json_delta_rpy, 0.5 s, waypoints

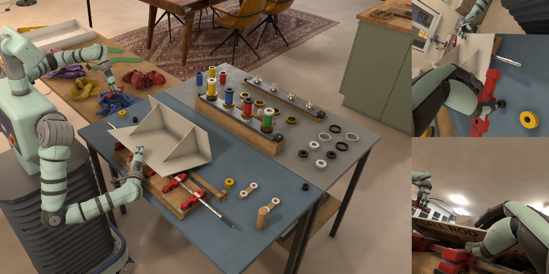R 312 -270 86, 52 79 -33, 54 0 84, 30, tips 13 18 104, 18 60 105, 4 60 105. L 454 110 170, 18 0 -98, 25 97 5, 24, tips 19 -21 105, 17 -56 105, 3 -58 105. Base. Camera -236 -1272 1089, 54 55 -64, 72 -69 0

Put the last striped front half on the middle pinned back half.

{"right": {"position": {"x": 0.1, "y": -0.2, "z": 0.0}, "rotation": {"roll": 0.0, "pitch": 0.0, "yaw": -0.1}, "grip": 0.18, "thumb": {"thumb_x": 0.1, "thumb_y": 6.4, "thumb_z": 0.0}, "index": {"index_x": 0.0, "index_y": -10.0, "index_z": 0.1}, "middle": {"middle_x": 0.0, "middle_y": -9.0, "middle_z": 0.1}}, "left": {"position": {"x": 0.2, "y": 0.1, "z": 0.2}, "rotation": {"roll": 0.0, "pitch": -0.1, "yaw": 0.0}, "grip": 0.11, "thumb": {"thumb_x": -0.4, "thumb_y": -10.4, "thumb_z": -2.2}, "index": {"index_x": 0.1, "index_y": 6.2, "index_z": -1.4}, "middle": {"middle_x": 0.3, "middle_y": 4.4, "middle_z": -1.2}}, "base": {"forward": 0.0, "left": -0.1, "turn_left": 0.0}}
